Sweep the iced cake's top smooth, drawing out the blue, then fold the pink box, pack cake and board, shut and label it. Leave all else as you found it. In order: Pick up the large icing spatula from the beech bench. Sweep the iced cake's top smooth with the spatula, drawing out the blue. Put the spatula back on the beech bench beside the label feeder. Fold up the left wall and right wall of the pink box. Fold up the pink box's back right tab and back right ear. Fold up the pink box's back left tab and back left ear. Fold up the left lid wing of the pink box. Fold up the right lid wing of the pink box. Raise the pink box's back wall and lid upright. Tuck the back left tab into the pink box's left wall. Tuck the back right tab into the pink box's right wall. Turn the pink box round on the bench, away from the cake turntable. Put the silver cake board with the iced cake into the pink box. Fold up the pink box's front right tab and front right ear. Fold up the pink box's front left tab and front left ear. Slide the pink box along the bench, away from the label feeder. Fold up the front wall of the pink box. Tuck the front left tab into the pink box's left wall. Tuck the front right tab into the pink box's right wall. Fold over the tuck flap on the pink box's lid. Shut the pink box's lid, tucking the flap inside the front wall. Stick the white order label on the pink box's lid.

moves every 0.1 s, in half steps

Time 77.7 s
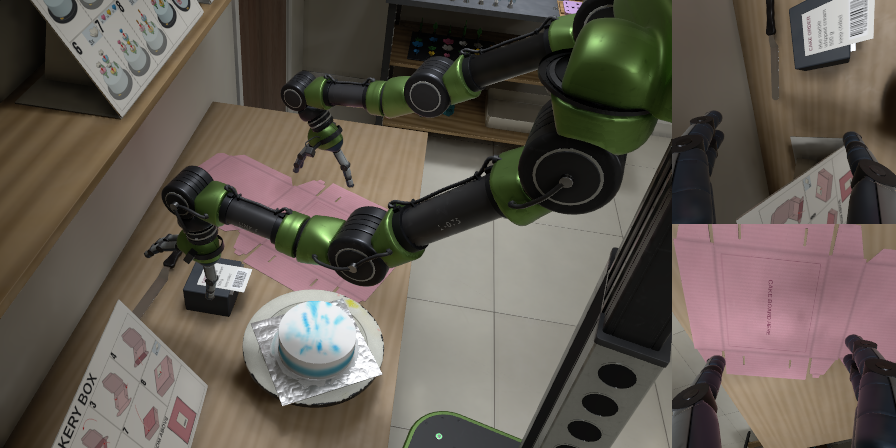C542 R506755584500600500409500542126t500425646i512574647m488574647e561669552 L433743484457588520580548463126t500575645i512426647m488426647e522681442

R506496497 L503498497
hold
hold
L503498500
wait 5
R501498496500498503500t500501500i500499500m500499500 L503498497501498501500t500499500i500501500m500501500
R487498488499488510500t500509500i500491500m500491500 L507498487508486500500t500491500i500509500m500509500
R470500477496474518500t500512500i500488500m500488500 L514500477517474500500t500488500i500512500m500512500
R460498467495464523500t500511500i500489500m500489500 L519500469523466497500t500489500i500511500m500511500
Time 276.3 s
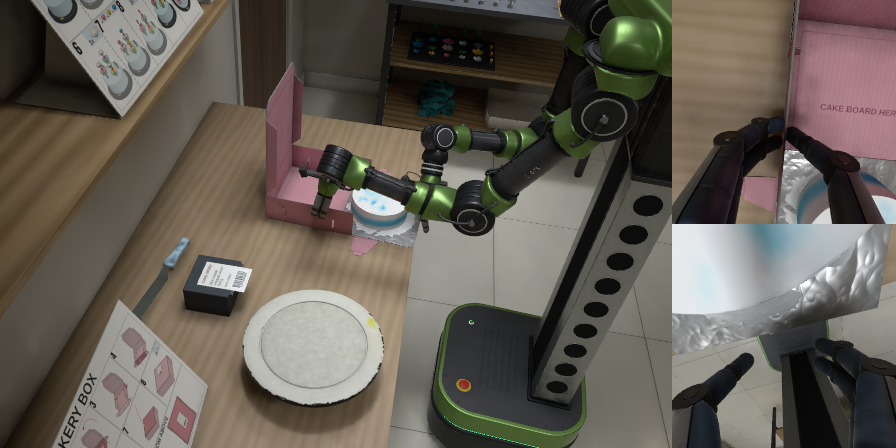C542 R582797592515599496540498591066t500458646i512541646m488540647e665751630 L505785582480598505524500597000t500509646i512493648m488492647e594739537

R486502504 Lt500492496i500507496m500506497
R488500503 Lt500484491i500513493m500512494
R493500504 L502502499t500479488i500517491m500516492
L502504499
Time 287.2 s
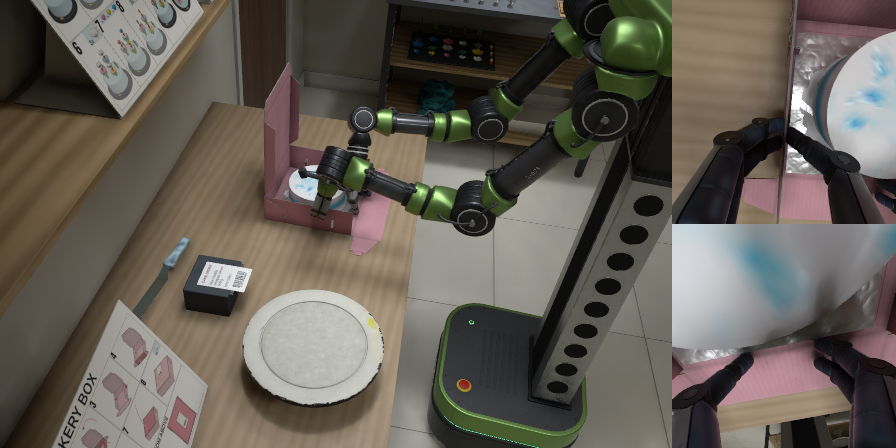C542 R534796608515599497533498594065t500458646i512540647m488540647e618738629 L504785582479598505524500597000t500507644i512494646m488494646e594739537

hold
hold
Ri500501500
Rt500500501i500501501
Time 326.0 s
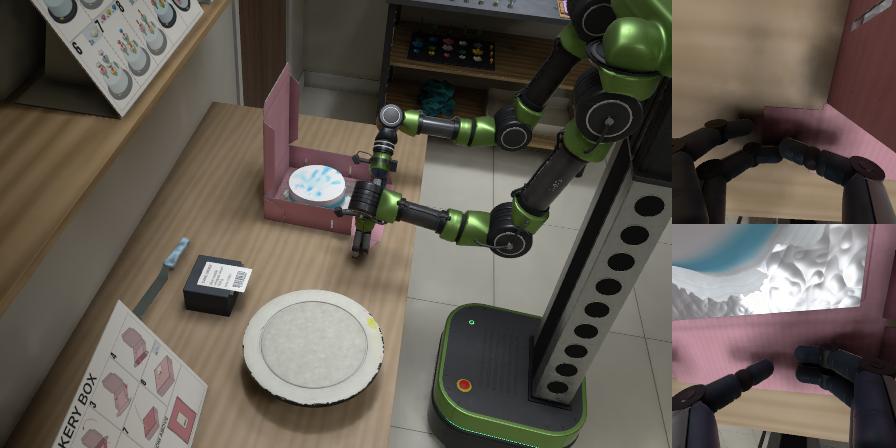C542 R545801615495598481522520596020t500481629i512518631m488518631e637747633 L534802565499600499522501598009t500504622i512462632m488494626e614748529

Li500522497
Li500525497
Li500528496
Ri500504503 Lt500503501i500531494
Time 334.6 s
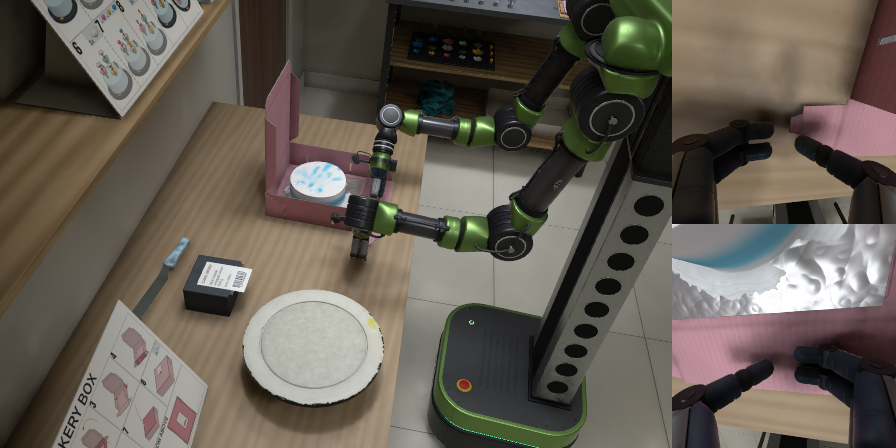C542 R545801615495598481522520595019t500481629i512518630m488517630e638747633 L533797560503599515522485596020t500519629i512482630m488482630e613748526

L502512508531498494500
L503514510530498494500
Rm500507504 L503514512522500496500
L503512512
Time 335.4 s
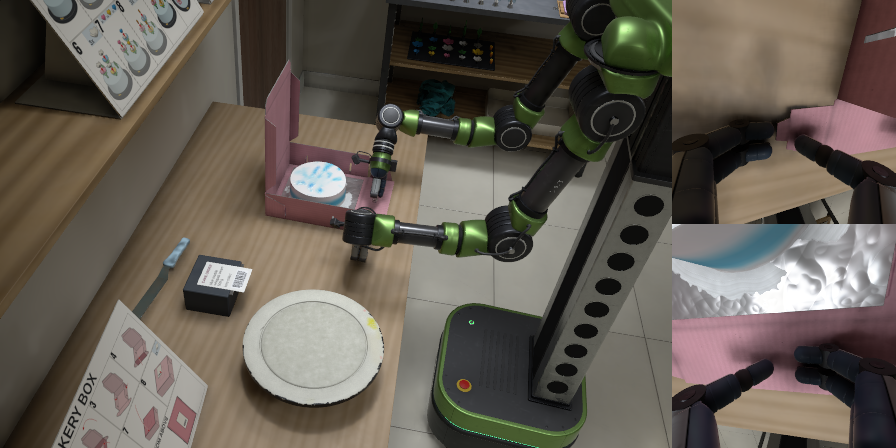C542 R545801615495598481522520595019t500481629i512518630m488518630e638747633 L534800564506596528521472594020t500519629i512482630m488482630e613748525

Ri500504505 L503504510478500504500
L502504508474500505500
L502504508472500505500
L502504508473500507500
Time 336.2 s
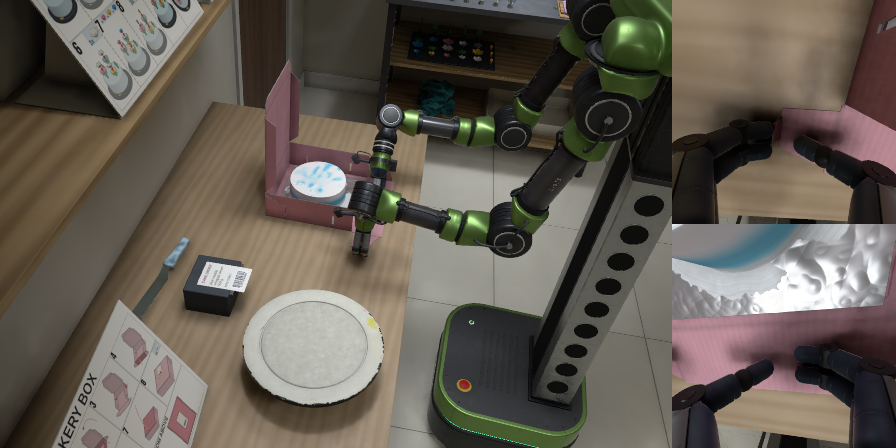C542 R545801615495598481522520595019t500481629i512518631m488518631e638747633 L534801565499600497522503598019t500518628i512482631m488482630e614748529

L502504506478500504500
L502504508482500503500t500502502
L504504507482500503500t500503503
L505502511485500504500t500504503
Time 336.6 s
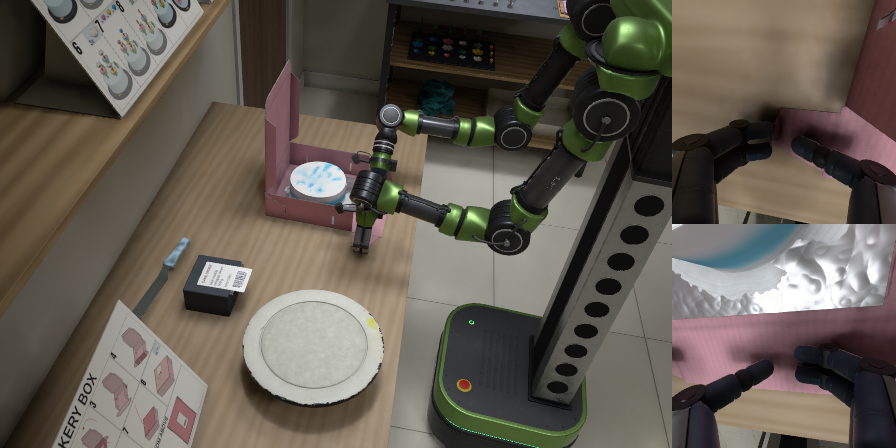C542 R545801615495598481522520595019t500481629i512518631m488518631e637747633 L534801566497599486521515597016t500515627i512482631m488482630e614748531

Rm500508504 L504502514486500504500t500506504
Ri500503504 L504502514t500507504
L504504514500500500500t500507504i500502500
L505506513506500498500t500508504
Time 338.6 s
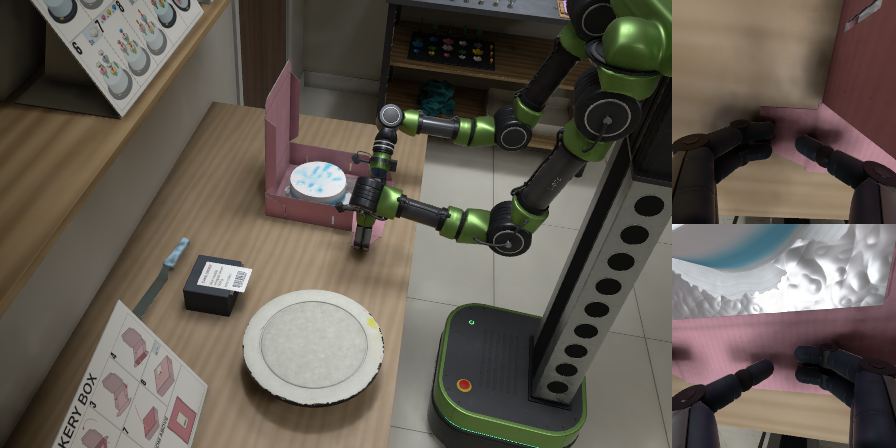C542 R545801615495598481522520595020t500481629i512518631m488518631e637747633 L535801571499600500521500598020t500519629i512483630m488482630e615748530

L502510501499500498500t500508505i500499501
Ri500502504
Lt500507505
L502510501
Lt500507504i500499501
L502508499502500499500
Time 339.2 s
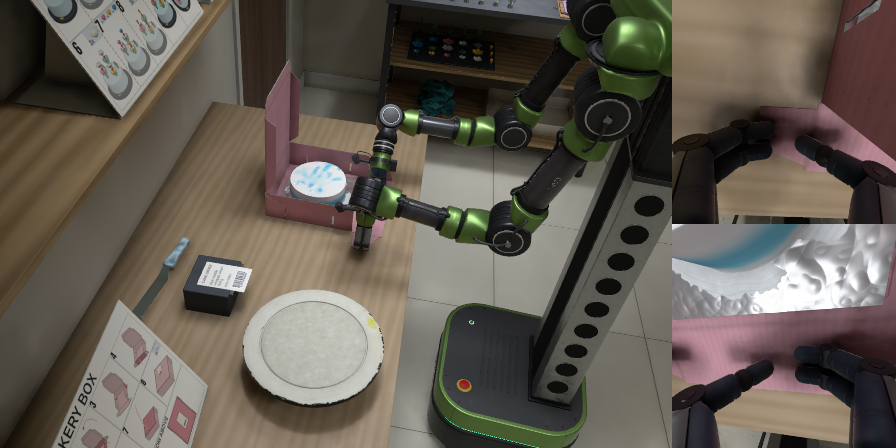C542 R545801615495598481522520595020t500481629i512518631m488518631e637747633 L535801571500600501521499598020t500519630i512482631m488482630e614748530

L501500498510500497500
L500492494521500494500
L500484492529500492500
L498476486529500492500t500501500i500499500
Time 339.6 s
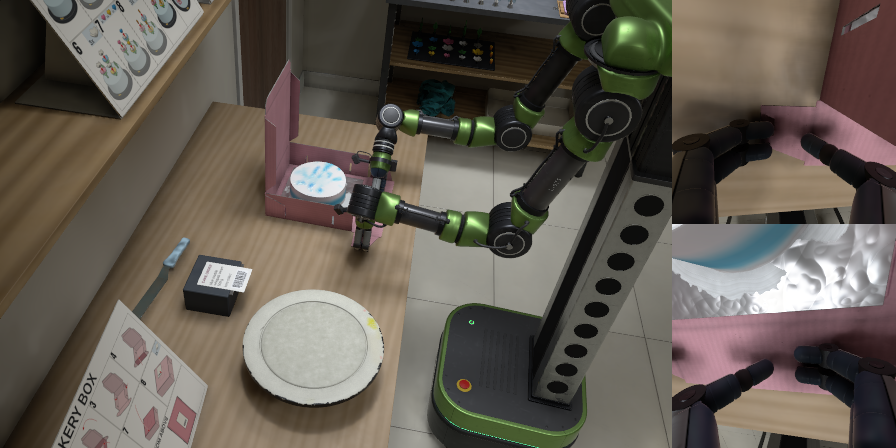C542 R545801615495598481522520595019t500481629i512518631m488518630e638747633 L535800570503599512521487597027t500526633i512482631m488482630e614748529

L494478470512500497500t500495497
Rm500509505 L490484455492500502500t500494496i500500499
L492490461486500504500t500495497
Li500501500
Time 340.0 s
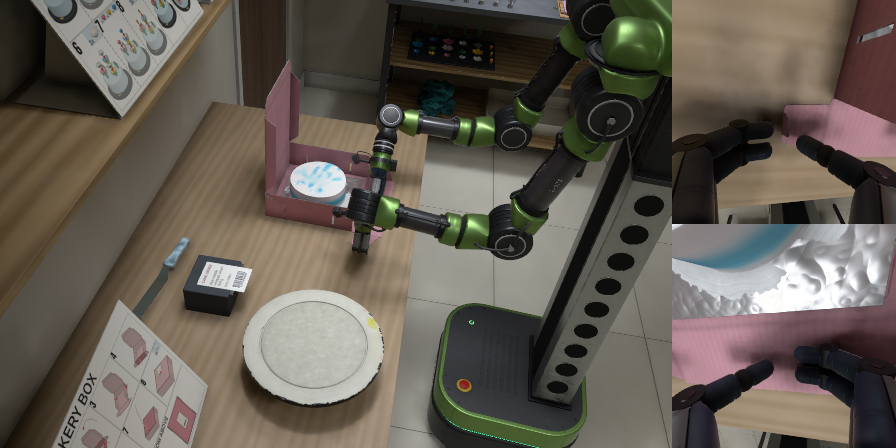C542 R545801615495598481522520595019t500481629i512518631m488518631e638747633 L534797564502599512521488597021t500520630i512482630m488482630e614748527

L497498490t500498499
hold
Lt500499500
hold
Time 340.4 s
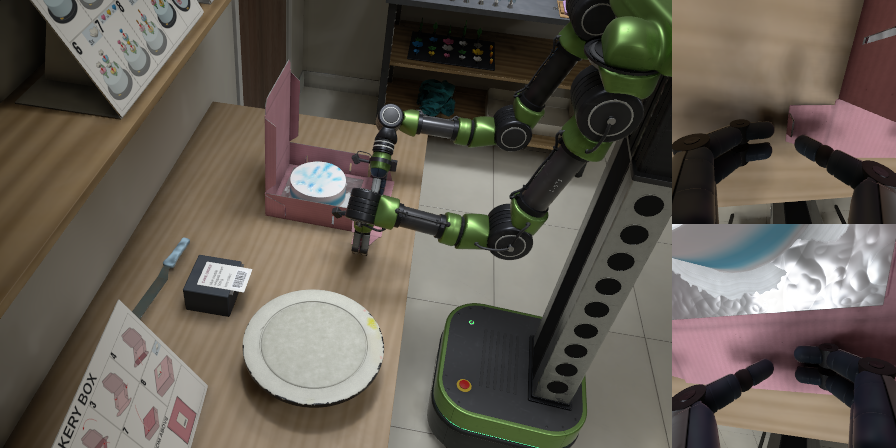C542 R545801615495598481522520595019t500481629i512518631m488518631e638747633 L533797563502599511521489597020t500519629i512482631m488482630e614748527

hold
L500516508496500501500
L497530513492502502500
L498536515
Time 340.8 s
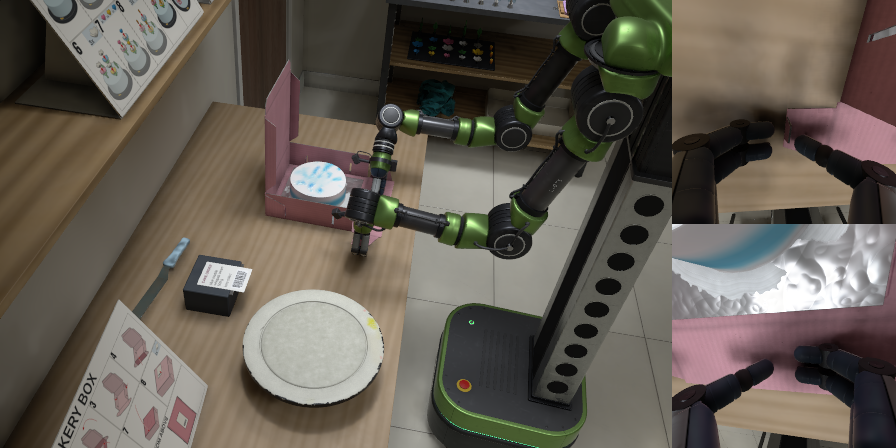C542 R545801615495598481522520595019t500481629i512518631m488518631e638747633 L533800564502600508522492597020t500519630i512482631m488482630e614748528

L499528511
L504518514500500500500
L504508515502500499500
L505506519504500499500t500502501
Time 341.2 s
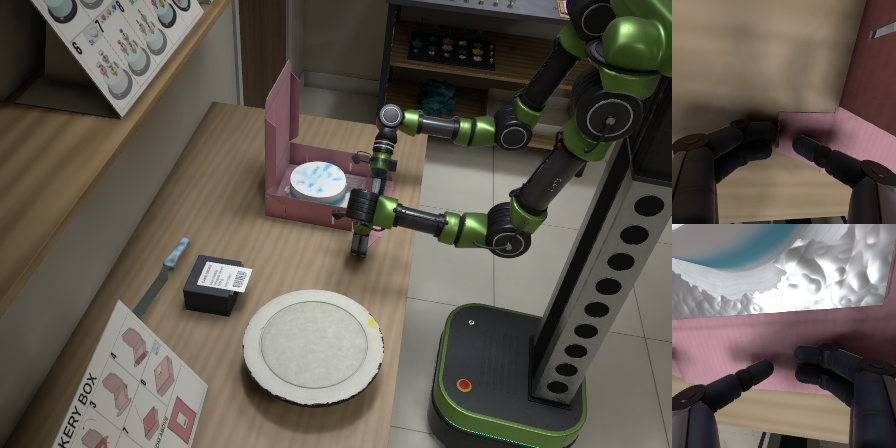C542 R545801615495598481522520595019t500481629i512518631m488518631e637747633 L533802567501600508522492597018t500517628i512483630m488482630e613748528

Rm500509505 L505506519506500498500
L506504515506498498500t500503502
L505500511508500498500t500503502m500501501
L504494507512500497500
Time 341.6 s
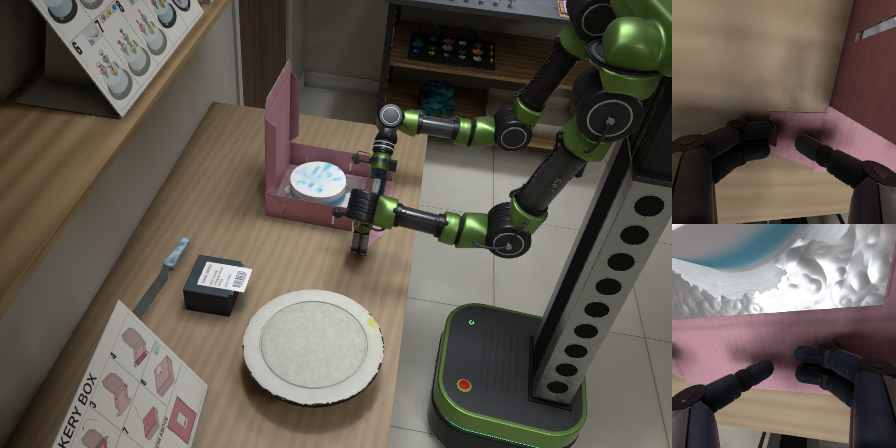C542 R545801615495598481522520595020t500481629i512518631m488518631e637747633 L534801568502599511522489597023t500520630i512479631m488479631e613748528

Rm500509505 L503484505514500496500t500501500
L503474505515500496500t500499499i500504499
L503464505514500496500m500505499
L505458513i500506497m500506498
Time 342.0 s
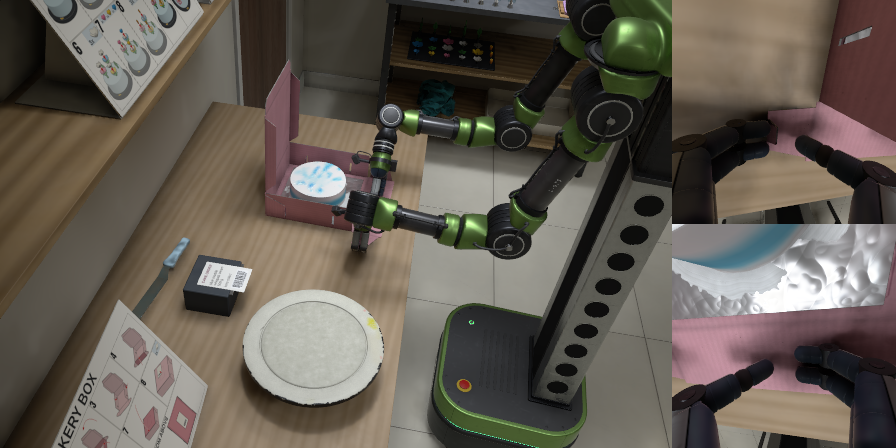C542 R545801615495598481522520595020t500481629i512518631m488518631e638747633 L534797569503598519521481596023t500519629i512479632m488479632e613748528

L507456521m500507498
L509458529i500506497m500507498
L511466534
L513482542i500504499m500505499
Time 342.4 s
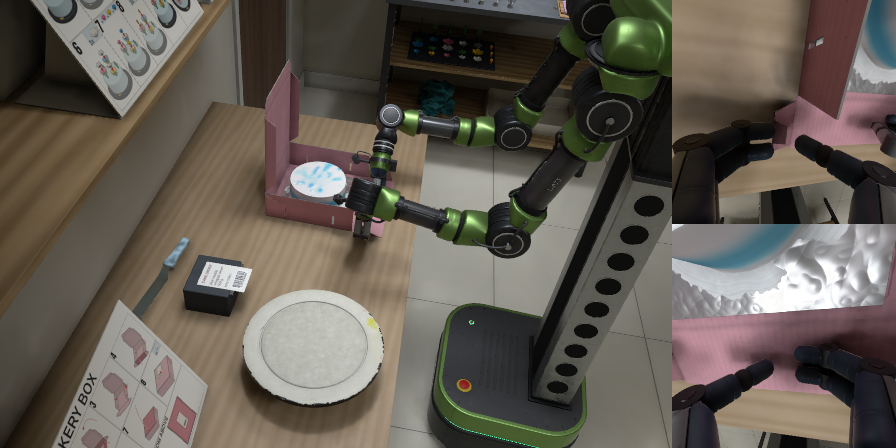C542 R545801615495598481522520595020t500481629i512518631m488518631e638747633 L535790573504598520521480596018t500519629i512484629m488484629e613748528

L513496548i500502500
L514504554i500499501
L515510556i500496503m500499503
L514518554i500494504m500496504
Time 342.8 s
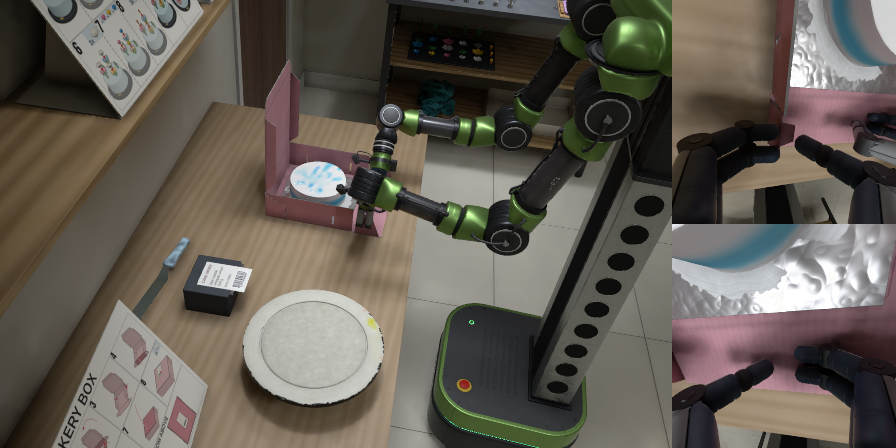C542 R545801615495598481522520595019t500481629i512518631m488518631e637747633 L537790582504598520521480596014t500519629i512485629m488490626e613747530

L513516544i500494503m500493505
Ri500502503 L507490521502500499500i500498501m500493504
L501456498m500495502
L495430472
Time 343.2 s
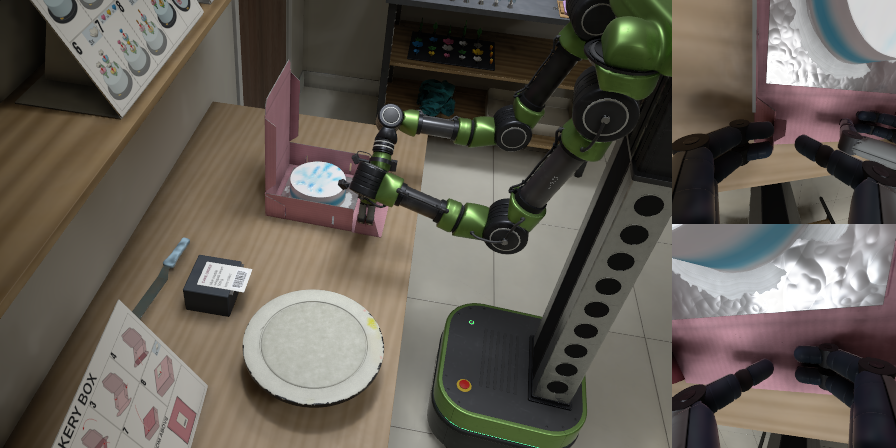C542 R545801615495598481522520595019t500481629i512518631m488518631e638747633 L538787585504598520521479595020t500519629i512482631m488481632e613747531

L491422459
L493442465m500501499
L494468479
hold
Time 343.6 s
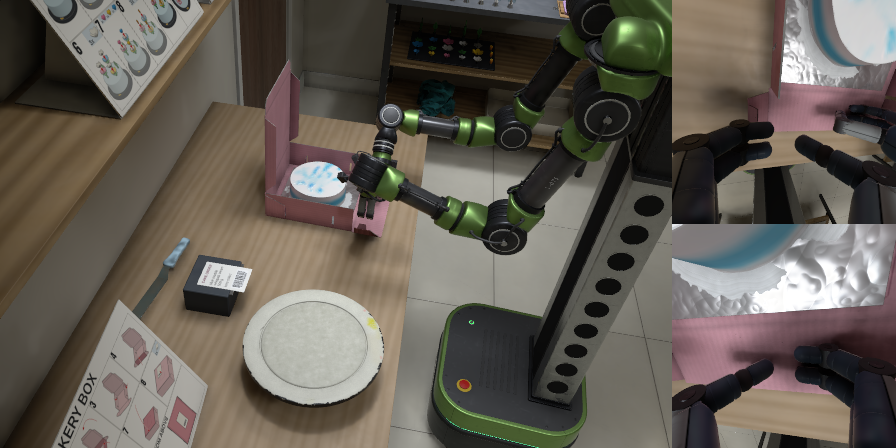C542 R545801615495598481522520595019t500481629i512518631m488518631e638747633 L536778580504598521521479595020t500519629i512482631m488481631e612747530

Rm500510504
hold
hold
R506514498m500510505 L500496500
R508512498 L501492502
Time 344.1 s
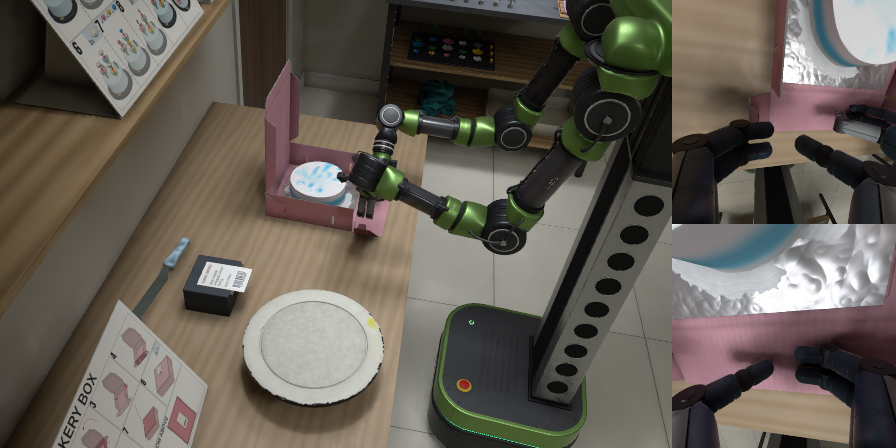C542 R545801615495598481522520595020t500481629i512518630m488518630e638747633 L536778580504598520521479595020t500519629i512482631m488482631e612747530

R514510496 L501490502
R521512494 L502488501
R535512493i500501503 L502488499
R544512493 L502486499
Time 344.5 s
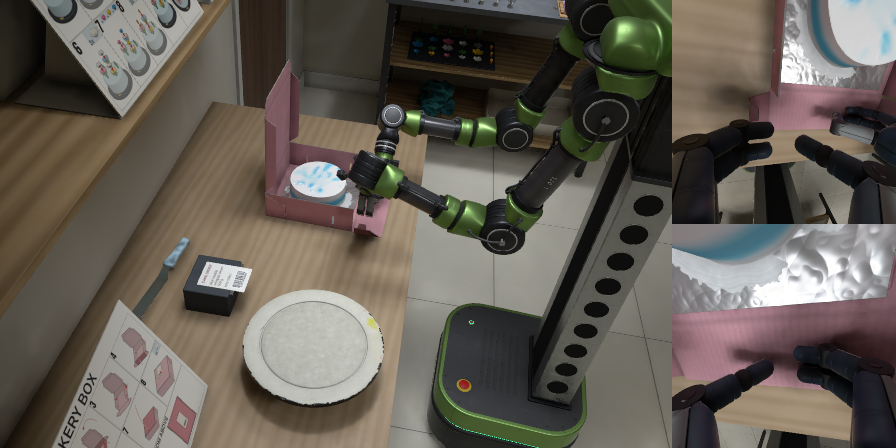C542 R547801614495598480522520595020t500481629i512517631m488520631e639747633 L536776580504598520521479595020t500519629i512482631m488482631e611747530

R546512492
R540512494i500503502m500507504
R530512494
Rm500506504
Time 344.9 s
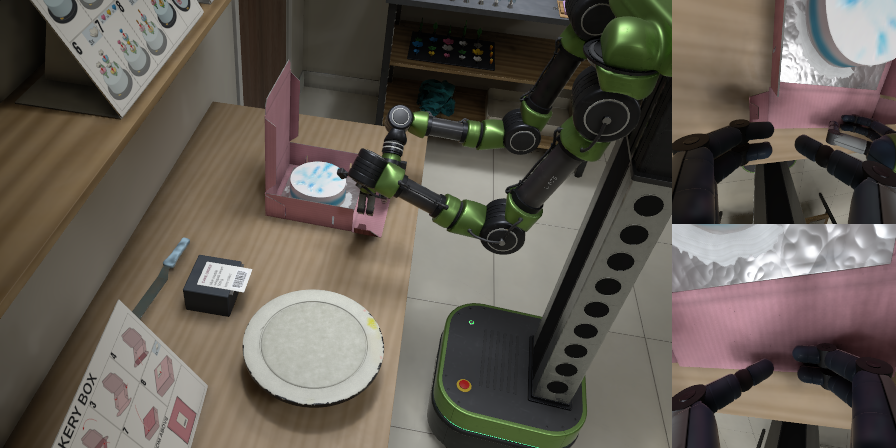C542 R552801614495598480522520596020t500481629i512517632m488520631e644749632 L536775580504598520521479595020t500519629i512482631m488482631e611747530

Ri500504501
Rm500505504
hold
Ri500504501m500504504
hold
Rm500504504
Rm500503504
hold
L504498499
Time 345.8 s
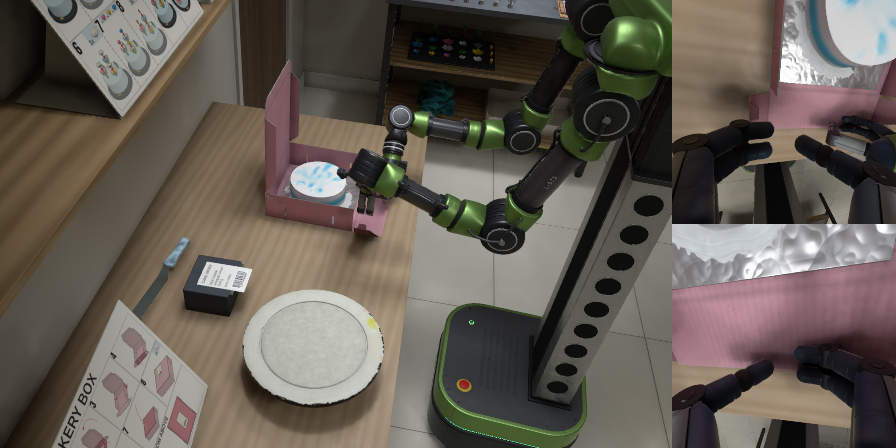C542 R552801614495598480522520596020t500481629i512518631m488519631e645749632 L536775580504598520521479595020t500519629i512482631m488482631e611747530

R508512498m500503504
hold
Rm500503504 L501500498
R508512498i500503501
Rm500502504
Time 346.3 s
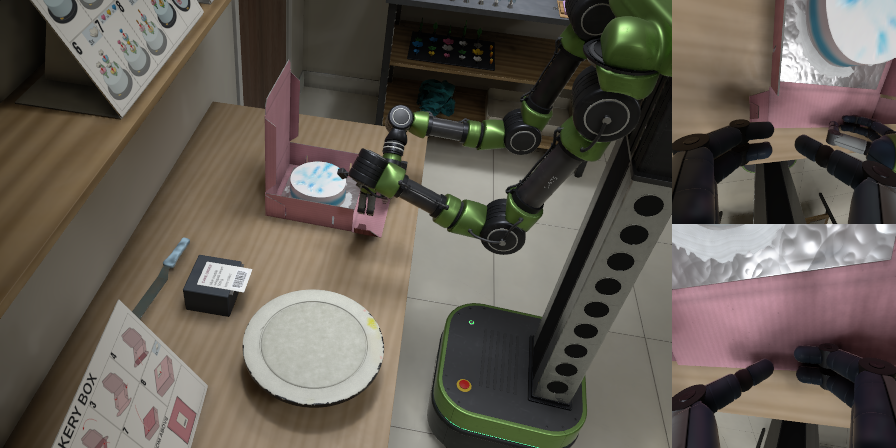C542 R552801614495598480522520596020t500481629i512518631m488519631e645749632 L537775580504598520521479595020t500519629i512482631m488482631e611747530

hold
R508508498 L500496500
R508498498e504486499 L500484500e498484501
R507480496e504468499 L502468499e498468501
R505460497e502454499 L502450499e498452501
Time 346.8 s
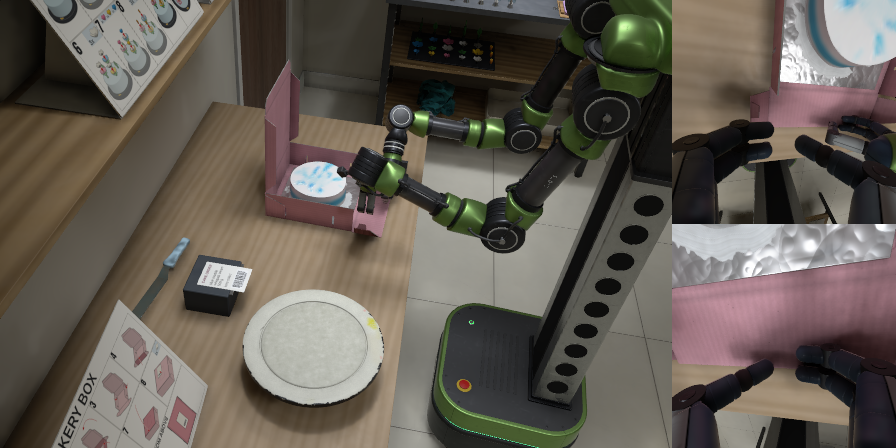C542 R553800613496598480522520595021t500481629i512520631m488519633e645747632 L536773580504598520521479595020t500519629i512482631m488482631e611745530

R504438499i500498499m500501500e500448500 L504436501e496446501
R504432501m500498497e498446501 L504434501e494444502
R502438501e498446501 L502440501e496444501
R502446499m500498497e496446501 L502446499e496444501
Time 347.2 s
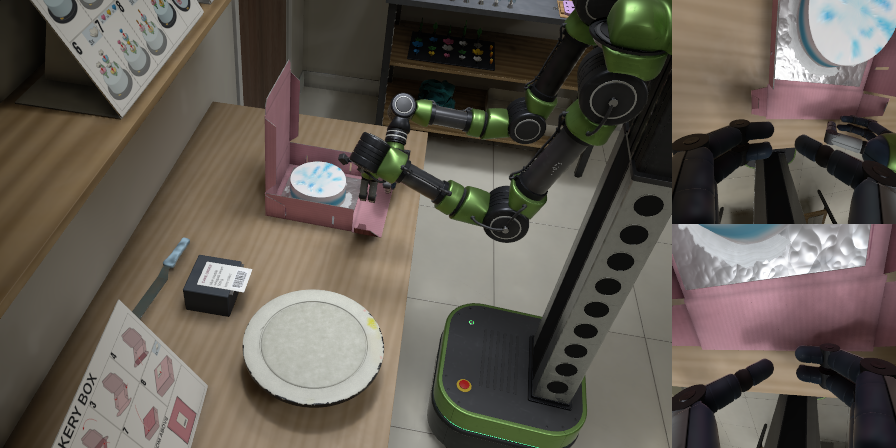C542 R553790613496598480522521595020t500481629i512519631m488519632e646738632 L537763580504598520521479595020t500519629i512482631m488482631e611736530

R500448500i500499500e496446501 L500448500e498446501
R502446499e496446501 L502446499e498446501
R502446499e498446501 L502446499e498446501
R502448499e498446501 L502448499e498446501
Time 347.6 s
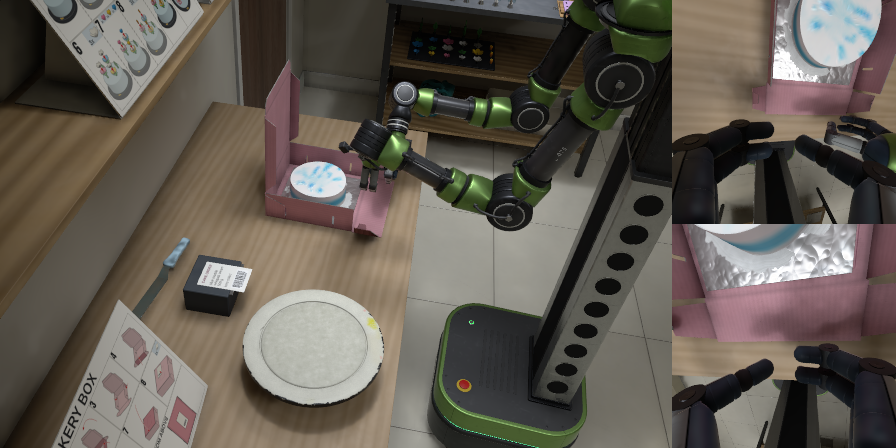C542 R553781613496598479522521595019t500481629i512518631m488518630e646729632 L536754580504598520521479595020t500519629i512482631m488482631e611727531

R502456499e496446501 L502456499e500446500
R502468499e496456501 L502468499e500456500
hold
hold
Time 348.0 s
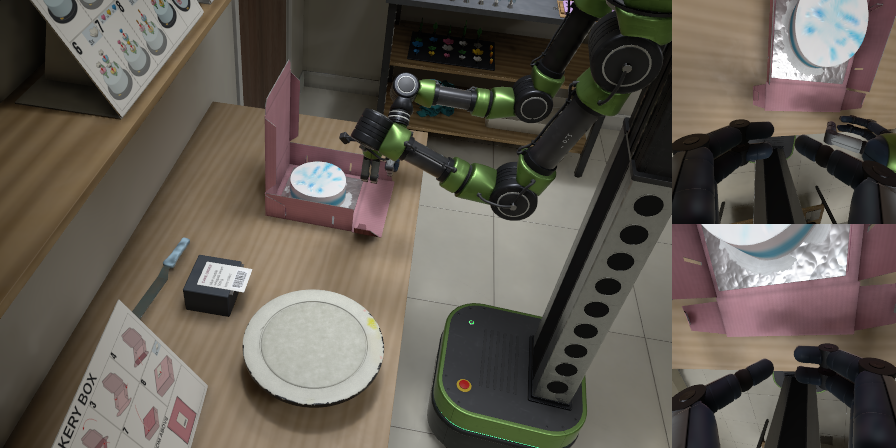C542 R553775613496598479522521595019t500481629i512518631m488518630e645722632 L536748580504598520521479595020t500519629i512482631m488482631e611720530

L502498499
hold
hold
R475500525505500505500t500496500i500503500m500504500 L478520504497500505500t500503500i500497500m500497500
R449500550512500507500 L455542510493498512500
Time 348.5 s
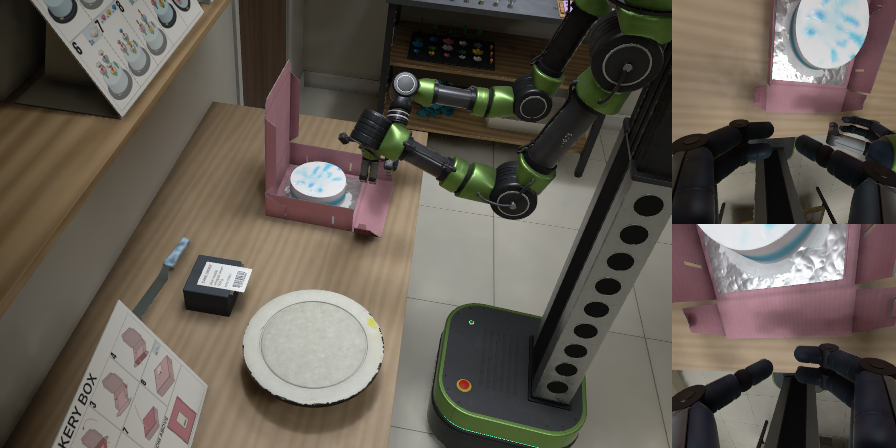C542 R551775615494598481522520596022t500480629i512519631m488519630e645721633 L535750580503598520522480596022t500520629i512481631m488481631e611719531

R427500569517500510500m500503500 L435558513490498517500
R418500575518502512500 L427562515488498518500
R419500577518502512500 L425564515488498518500
R419498577520502511500 L427562515489498520500
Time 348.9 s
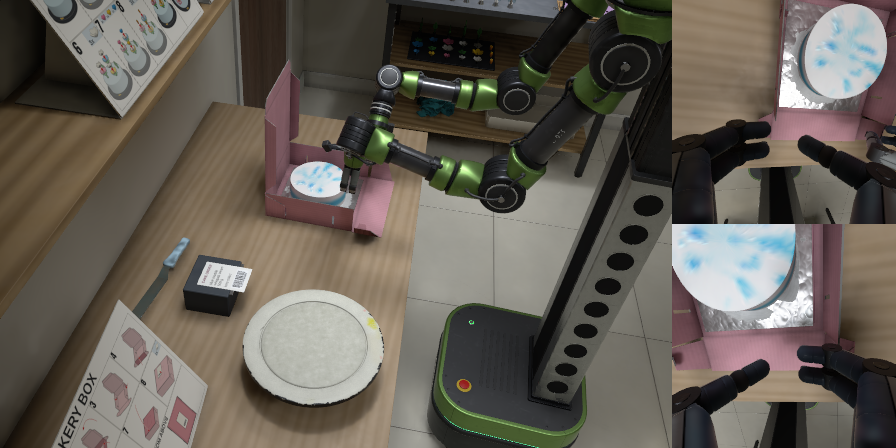C542 R537776628488599491521512597026t500477629i512521631m488521631e634718635 L522761582494599513522489597026t500522629i512479631m488479631e605717533

R421498576520500513500 L429562514489498520500
R421498576520500513500 L429562512489500520500
R421498576518500512500 L429564512490500519500
R423498571515502511500 L431560514492500517500
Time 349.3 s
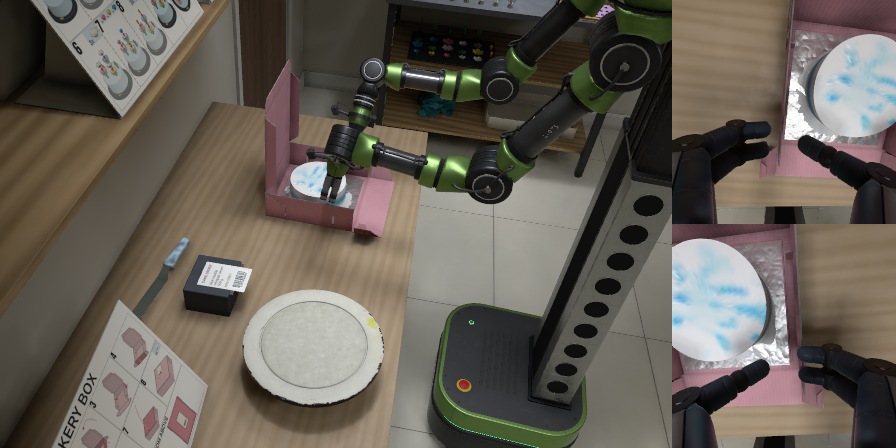C542 R523776641482598501521503598026t500477629i512521631m488521631e623713639 L509771584484598507522497597026t500522629i512479631m488479631e598714536

R445498551 L453542510495498512500
R472498528 L476522504
R494498510502500501500
L501498498
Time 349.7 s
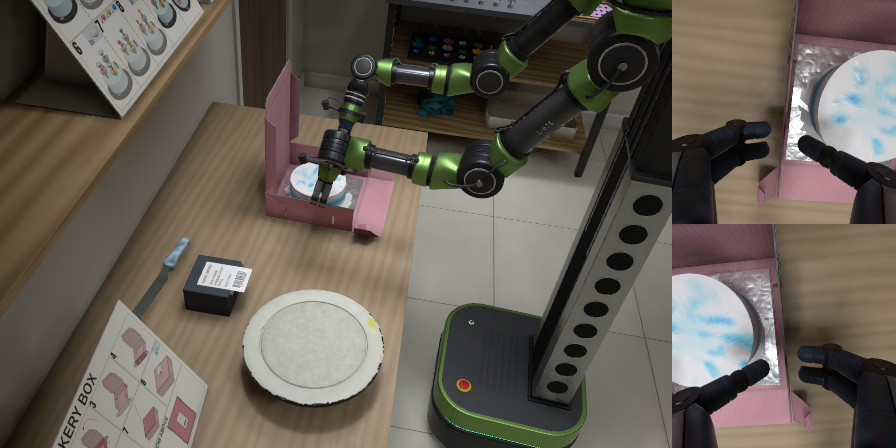C542 R518776646480598504522500598026t500477629i512521631m488521631e617709642 L504776585480598505522500598026t500522629i512479631m488479631e594711538

hold
hold
hold
hold
